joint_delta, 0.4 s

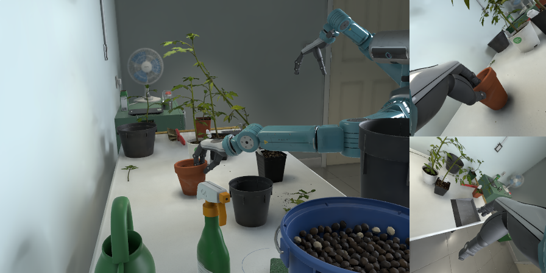R joints 153 7 -81 78 -87 101 -108, 540 16 352, 0 0 -100, 100 0 0, 96, tips 15 -12 123, 21 106 124, 4 106 125. L joints 78 94 -61 85 101 -21 -9, 619 615 95, 46 4 -89, -88 -8 -47, 4, tips 15 -35 124, 22 -54 125, 5 -55 126. Torso joints 80. Camera -123 1473 484, 63 -74 -24, -77 -64 -4

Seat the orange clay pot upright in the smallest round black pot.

R498502500504500499502500 L576556488570364445668496t503473487i498518491m500513493 T501
